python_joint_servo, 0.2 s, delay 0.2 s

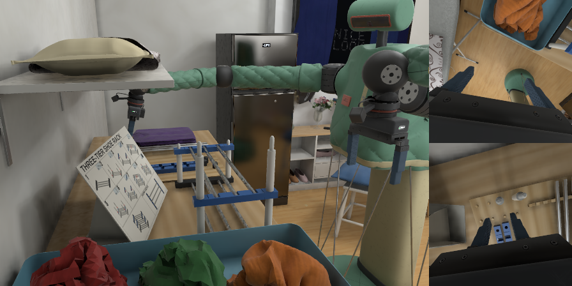R joints 89 40 -88 73 -99 80 -144, 1008 -326 188, 24 -1 -97, -5 -100 0, 42. L joints 14 111 -12 123 108 -82 34, 529 562 305, 0 0 -100, 13 -99 0, 110. Torso joints 621. Base. Camera 1060 1151 590, -27 -92 -30, -96 28 -1
right.servo_j([1.555, 0.698, -1.531, 1.266, -1.735, 1.392, -2.513])
right.gripper.move(0.042)
left.servo_j([0.251, 1.929, -0.211, 2.142, 1.890, -1.425, 0.592])
left.gripper.move(0.110)
torso.move(0.621)
base.move(0.000, 0.000, 0.000)

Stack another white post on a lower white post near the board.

right.servo_j([1.555, 0.698, -1.531, 1.257, -1.738, 1.389, -2.521])
